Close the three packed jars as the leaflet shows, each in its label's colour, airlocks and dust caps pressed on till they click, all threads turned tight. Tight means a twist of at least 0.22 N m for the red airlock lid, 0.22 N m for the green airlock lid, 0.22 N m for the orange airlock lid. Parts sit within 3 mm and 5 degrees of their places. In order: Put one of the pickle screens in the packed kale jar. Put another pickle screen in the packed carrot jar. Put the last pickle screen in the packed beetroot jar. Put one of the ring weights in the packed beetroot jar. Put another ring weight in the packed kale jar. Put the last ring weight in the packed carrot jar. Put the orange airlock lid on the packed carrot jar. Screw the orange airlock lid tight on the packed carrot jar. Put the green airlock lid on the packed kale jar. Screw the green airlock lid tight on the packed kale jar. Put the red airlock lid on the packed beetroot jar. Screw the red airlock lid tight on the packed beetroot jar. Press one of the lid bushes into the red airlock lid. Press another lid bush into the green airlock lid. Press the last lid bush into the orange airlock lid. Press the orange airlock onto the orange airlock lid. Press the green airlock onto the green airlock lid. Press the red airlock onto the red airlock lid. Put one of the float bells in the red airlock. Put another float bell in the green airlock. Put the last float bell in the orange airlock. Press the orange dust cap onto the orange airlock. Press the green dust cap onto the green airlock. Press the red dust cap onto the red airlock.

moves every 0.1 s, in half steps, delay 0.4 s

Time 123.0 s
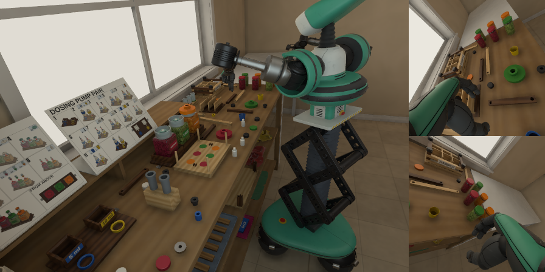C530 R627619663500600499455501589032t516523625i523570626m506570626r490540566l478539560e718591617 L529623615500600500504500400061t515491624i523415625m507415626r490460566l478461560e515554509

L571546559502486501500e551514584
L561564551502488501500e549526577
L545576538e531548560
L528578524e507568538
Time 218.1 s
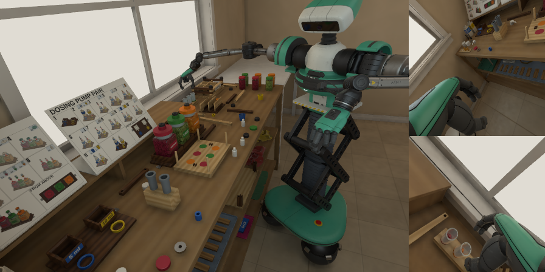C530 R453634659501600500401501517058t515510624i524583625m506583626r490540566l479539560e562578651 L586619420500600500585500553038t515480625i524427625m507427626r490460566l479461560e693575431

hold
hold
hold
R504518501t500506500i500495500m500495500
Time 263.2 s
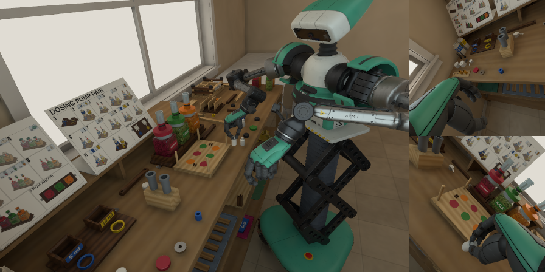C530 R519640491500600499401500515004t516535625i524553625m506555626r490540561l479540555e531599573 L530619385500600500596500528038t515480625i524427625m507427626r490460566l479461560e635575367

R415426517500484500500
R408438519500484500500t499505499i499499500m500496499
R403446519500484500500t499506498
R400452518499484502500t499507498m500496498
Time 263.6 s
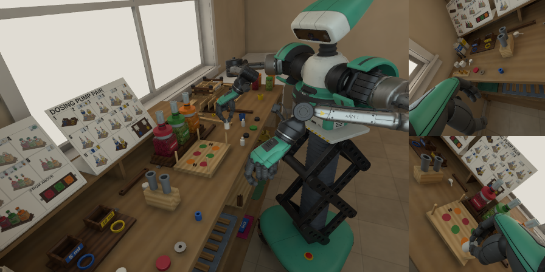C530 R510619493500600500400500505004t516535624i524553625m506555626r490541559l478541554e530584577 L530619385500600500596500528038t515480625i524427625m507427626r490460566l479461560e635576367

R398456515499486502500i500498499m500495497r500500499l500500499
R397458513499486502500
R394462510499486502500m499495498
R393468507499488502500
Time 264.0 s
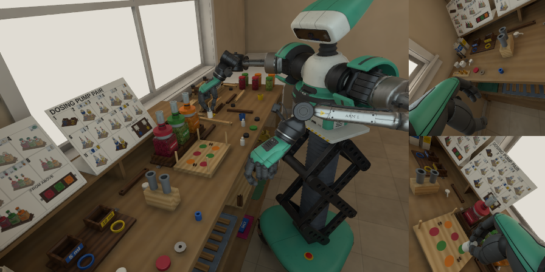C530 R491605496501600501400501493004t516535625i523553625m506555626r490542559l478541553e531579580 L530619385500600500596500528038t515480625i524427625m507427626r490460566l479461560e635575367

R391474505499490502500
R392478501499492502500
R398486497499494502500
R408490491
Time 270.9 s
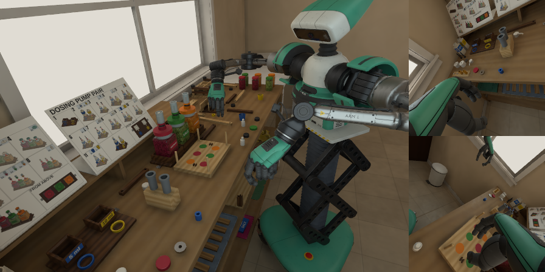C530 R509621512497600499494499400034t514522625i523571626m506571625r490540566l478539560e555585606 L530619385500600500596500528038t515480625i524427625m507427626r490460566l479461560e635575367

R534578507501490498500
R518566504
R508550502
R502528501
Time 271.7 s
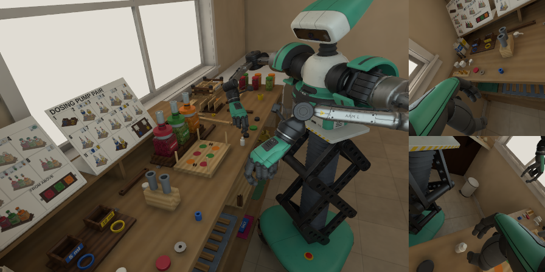C530 R532648516499600500528500404034t514522625i523571626m506571625r490540566l478539560e562586610 L530619385500600500596500528038t515480625i524427625m507427626r490460566l479461560e635575367

R500512500501500498500t501504500i501495500m500497500
R501526498t501507500i501493500m500495500
R501536498i500493500m500495500
R503538499t500506500i500493500m500495500
R502534501t500505500i500493500m500495500
R500524500t500505500i500493500m500495500
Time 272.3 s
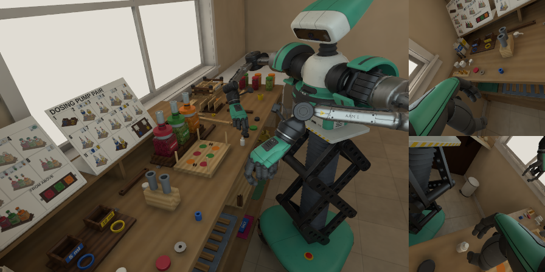C530 R532650516500600500528500404033t514523625i523570626m506571625r490540566l478539560e562586610 L530619385500600500596500528038t515480625i524427625m507427626r490460566l479461560e635575367

R500512500t500505500i500492500m500495500
Rt500505500i500492500m500495500
Rt500506500m500495500
Rt500506500m500494500
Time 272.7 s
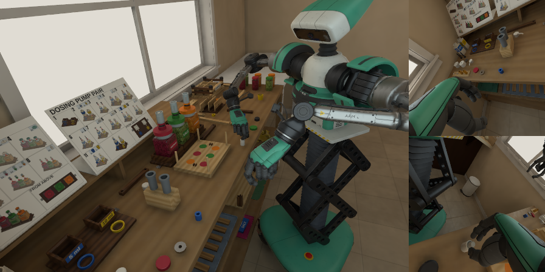C530 R532657515500600500528500404017t515531625i524561626m506564626r490540566l478539560e561589609 L530619385500600500596500528038t515480625i524427625m507427626r490460566l479461560e635575367

Rt500503499i499496499m500499499
Rt500507497i499495498m500497498r500500498l501500499
Rt500509496i499495498m500497497r500500497l501500497
Rt500509497m500495498
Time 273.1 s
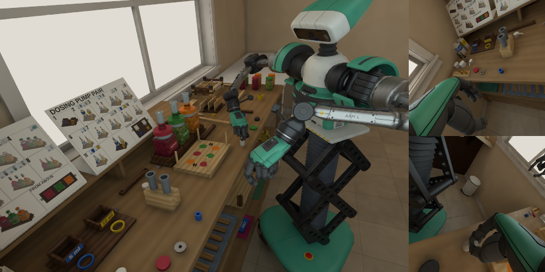C530 R532659515500600500528500404005t515536625i524553626m506559626r490540566l478539560e561590609 L530619385500600500596500528038t515480625i524427625m507427626r490460566l479461560e635575367

R500496500m500494498r500500497l501500497
R500480500t500506498i499497499r500500497l500500498
R500458500500504500500l500500498
R500430500500510500500t500507498m499495498r499500497l500500498
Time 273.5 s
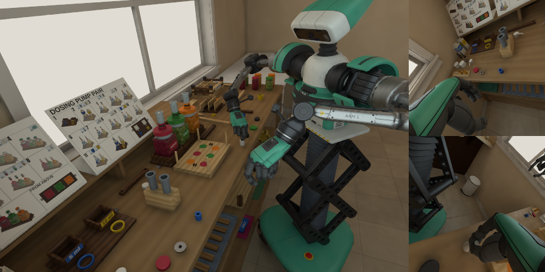C530 R532659515500600500528500404000t515538624i524549625m506559625r491540564l479539558e561590609 L530619385500600500596500528038t515480625i524427625m507427626r490460566l479461560e635575367

R498410499500514500500
R491396501498520499500m500494497r500501498l500501498
R482392505498524499500
R468394507501528498500
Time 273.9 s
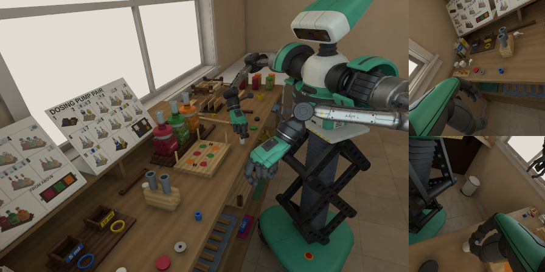C530 R532655515500600500527500404000t515538624i524548625m507558626r491540561l479539555e562588609 L530619385500600500596500528038t515480625i524427625m507427626r490460566l479461560e635575367

R457400509501532498500m500495498r500501499l500501499
R441408513500534500500
R427418516500534500500
R416428519500534500500e469500486
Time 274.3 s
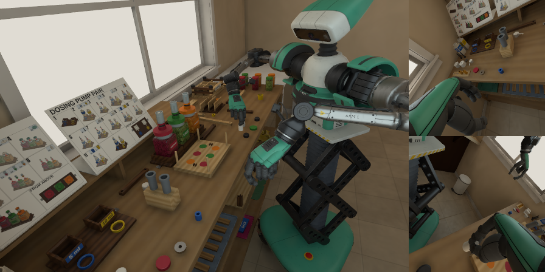C530 R530634516500600499514499401000t515538624i524547625m506558626r490541559l479540553e566581612 L530619385500600500596500528038t515480625i524427625m507427626r490460566l479461560e635575367

R410438519500534500500r499501499e466500483
R405446520500534500500
R401452521500534500500
R399454520499534502500
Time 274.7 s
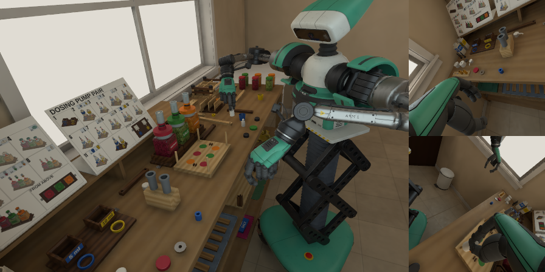C530 R518615518500600500491500400000t515538624i523547625m507559626r490542558l478541552e564580611 L530619385500600500596500528038t515480625i524427625m507427626r490460566l479461560e635575367

R397460519501532503500
R396464517502530501500
R395466514502528501500
R394472510499524502500
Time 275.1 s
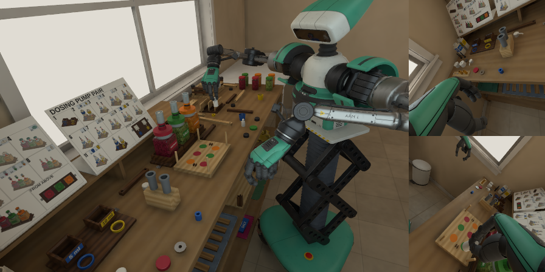C530 R499603522501600500467500406000t515538624i523547625m507559626r490542557l478541552e556580607 L530619385500600500596500528038t515480625i524427625m507427626r490460566l479461560e635576367

R393478507499520502500e449486444
R398484505501514503500
R409490502
R427498498501502503500
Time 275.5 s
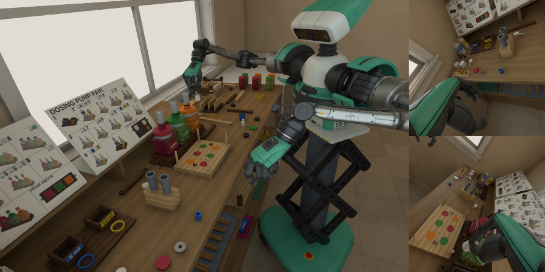C530 R477595526502600500447501415000t515538624i523547625m507559626r490542557l478541552e545581598 L530619385500600500596500528038t515480625i524427625m507427626r490460566l479461560e635576367

R444500499t500506498m499494497
R469500498
hold
hold
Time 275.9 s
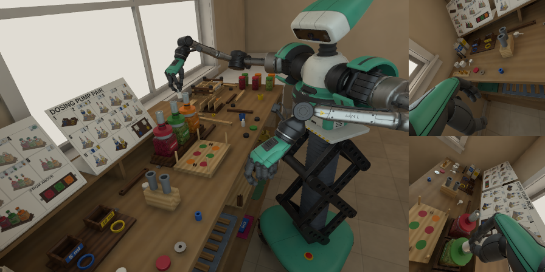C530 R456591527502600499438500421000t515538624i523547625m507559626r490542557l478541552e535578585 L530619385500600500596500528038t515480625i524427625m507427626r490460566l479461560e635576367

hold
hold
R499518502501500498500
R499532504501500496500
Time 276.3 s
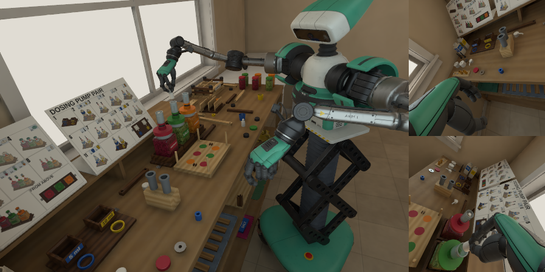C530 R448591526501600500438500422000t515538624i523547624m506558625r490542557l478541552e531576579 L530619385500600500596500528038t515480625i524427625m507427626r490460566l479461560e635576367

R499534504501500496500
R499524502
R502522501
R502520501
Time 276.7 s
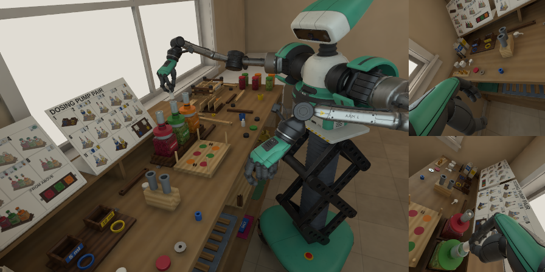C530 R449592527501600500438501422000t515538624i523547624m506558625r490542557l478541552e531577579 L530619385500600500596500528038t515480625i524427625m507427626r490460566l479461560e635576367

R500520500
R500520500
R500520500
R500520500
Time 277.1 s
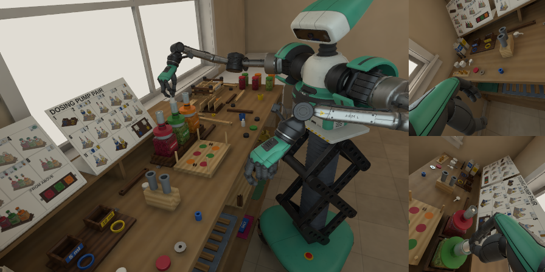C530 R448598527503600500438502422000t515538624i523547624m506558625r490542557l478541552e531579580 L530619385500600500596500528038t515480625i524427625m507427626r490460566l479461560e635576367

hold
hold
hold
R500502500t500503499i500499500m500497499
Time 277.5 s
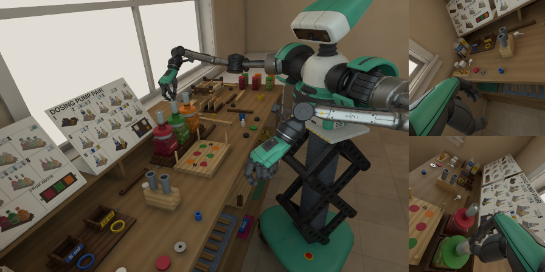C530 R448603527503600500438502422000t515538624i523547624m506558625r490542557l478541552e532581581 L530619385500600500596500528038t515480625i524427625m507427626r490460566l479461560e635576367

Rt500499500i500499500m500499500
Ri500501500m500501500
Rt500499500i500502500m500502500
Rt500498500i501506501m500503500
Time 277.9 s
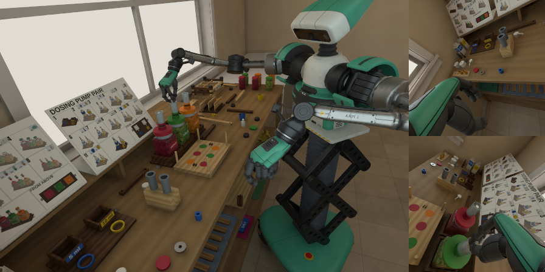C530 R449604527503600500438502422000t515538624i523547624m506558625r490542557l478541552e532582581 L530619385500600500596500528038t515480625i524427625m507427626r490460566l479461560e635576367

Rt500497500i501505501m500504501
Rt500494500i501513501m500508501r500499502l500499502
Rt500493500i501515501m501509501r500498504l500499504
Rt500492500i501518500m501509501r500498507l500499503
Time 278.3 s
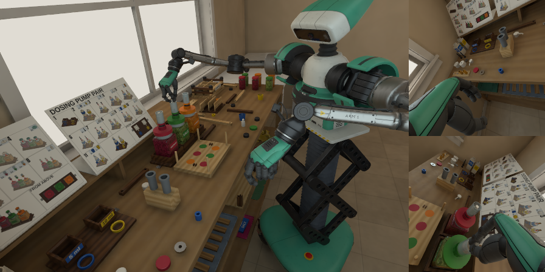C530 R449604527503600500438502422001t515536624i523546624m506559625r490542557l478541552e532582581 L530619385500600500596500528038t515480625i524427625m507427626r490460566l479461560e635576367

Rt500498500i500514498
Rt500501500i500510498m500504500r500500504l501500502
Ri500502500m500503501
Rt500502500i500496502
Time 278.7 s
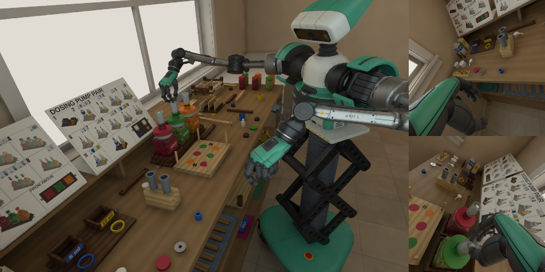C530 R449604527503600500438502422016t515530624i524557625m506565625r490541560l478540555e532582581 L530619385500600500596500528038t515480625i524427625m507427626r490460566l479461560e635576367

Ri500494502m500497500r500500501l500500502
Rm500494500
Rm500493500
Rt500503499i500498499m500499499l501499501
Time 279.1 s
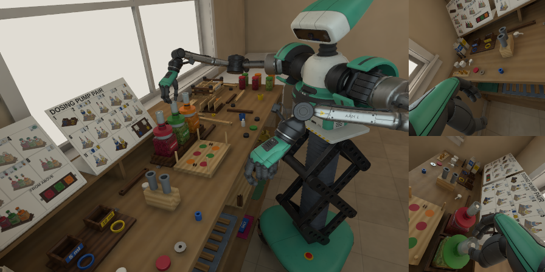C530 R448605527503600500438502422024t515530624i524568624m506570625r490540565l479540557e532582581 L530619385500600500596500528038t515480625i524427625m507427626r490460566l479461560e635576367

Rt501508498i499496499m500498498r500500497l501500499
Rl501500497
R500498500495500503500
R498492499489500509500t500502499i500498499m500498499r500500497l500500498
R496490501482500515500t499500500r500500497l500500498
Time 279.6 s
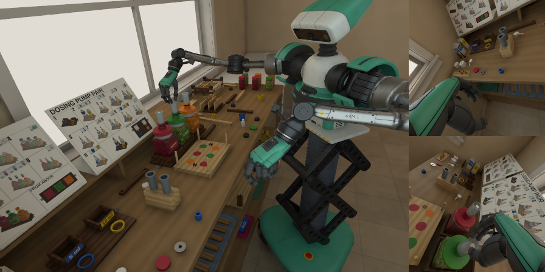C530 R448604527503600500438502422019t515530624i524562625m506566626r490540566l478540559e532582581 L530619385500600500596500528038t515480625i524427625m507427626r490460566l479461560e635576367

R496494499479500520500t500501500i500499500m500499500l500500498
R495496496476500522500t499494502i500503501m500500501r500500504l500499504
R493498496476500522500t500496501i500502501m500501501e525514533
R494504498482500515500t500495502i500503501m500498501r500501503
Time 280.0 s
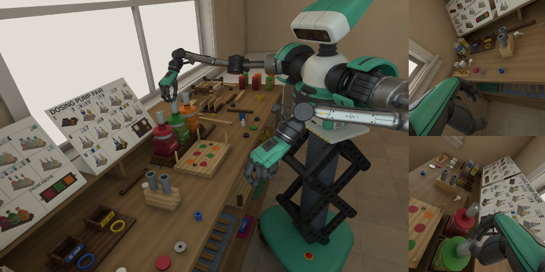C530 R448604526500600497438498422010t516537623i523560625m506565624r490540563l479540556e533583582 L530619385500600500596500528038t515480625i524427625m507427626r490460566l479461560e635576367

R498512499491500508500r500500502
R500514500r500500501
Rt500499500
R499508497
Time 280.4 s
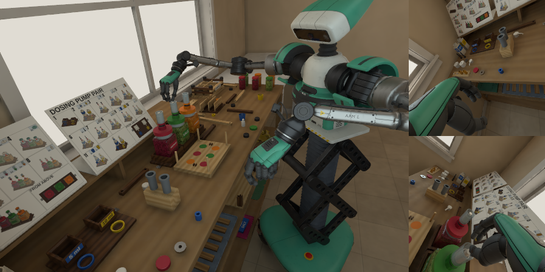C530 R446603525486597481440476424014t515534624i523561625m506564625r490540564l479539558e538587589 L530619385500600500596500528038t515480625i524427625m507427626r490460566l479461560e635575367

Rt500497500
Rt500496500
hold
R500500500500500500500t500495501
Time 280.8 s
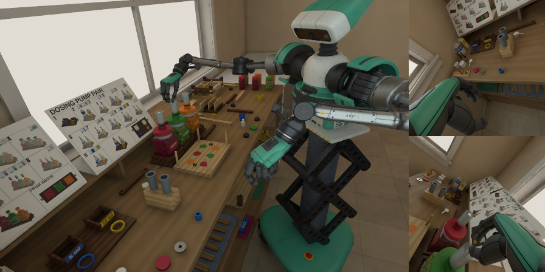C530 R446604525482596477441471425014t515534624i523562626m506562625r490540566l478539559e540588591 L530619385500600500596500528038t515480625i524427625m507427626r490460566l479461560e635575367

hold
Rt500495502
hold
hold
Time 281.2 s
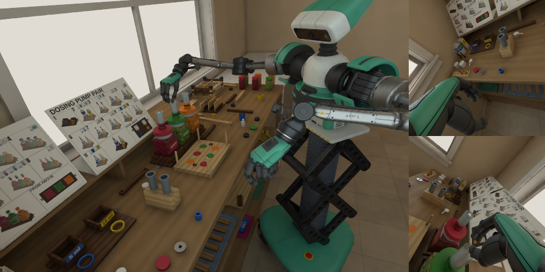C530 R446604525482596477441471425014t515533623i523562626m506562625r490540566l478539559e540588591 L530619385500600500596500528038t515480625i524427625m507427626r490460566l479461560e635575367

hold
Rt499496501
R501498503t499492501i500504500m500504500
R509484505t499486500i500509500m500509500
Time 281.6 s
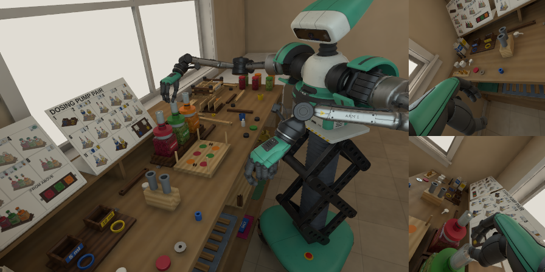C530 R446604525482596477441471425016t515532624i523562626m506562625r490540566l478539559e540588591 L530619385500600500596500528038t515480625i524427625m507427626r490460566l479461560e635575367

R525476512503496499500t500485500
R557484525504492499500t501494499
R584502538505488497500t501502500
R597516544505486497500t500505500
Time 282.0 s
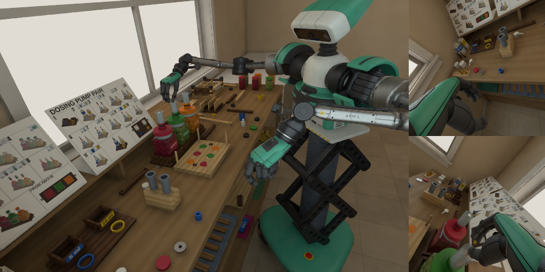C530 R446603525482596477441471425018t515530625i523563626m506563625r490540566l478539559e540588591 L530619385500600500596500528038t515480625i524427625m507427626r490460566l479461560e635575367

R599524545508484496500
R599528545508482494500
R599532545510478495500
R599532545510478495500
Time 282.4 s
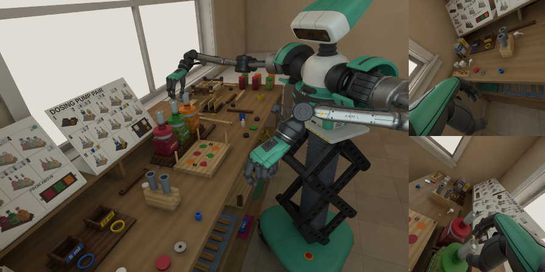C530 R457601530484596479444473421037t515519625i523571626m506571625r490540566l478539559e547586599 L530619385500600500596500528038t515480625i524427625m507427626r490460566l479461560e635575367

R600532543511478493500
R600532543511478493500
R599532545511476493500e578458519
R599532545510476495500e580464513
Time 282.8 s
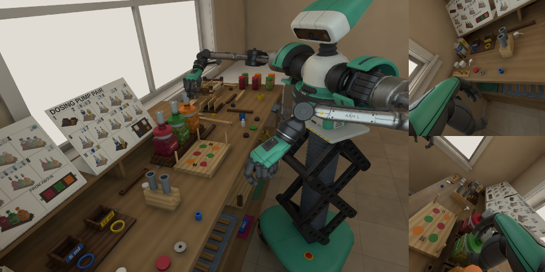C530 R477607539488598482454479414034t515522625i523571626m506571625r490540566l478539559e563581611 L530619385500600500596500528038t515480625i524427625m507427626r490460566l479461560e635575367

R599530545508478494500e580464507
R601534545509478492500e578462500
R597536544508480494500
R595544543510482495500
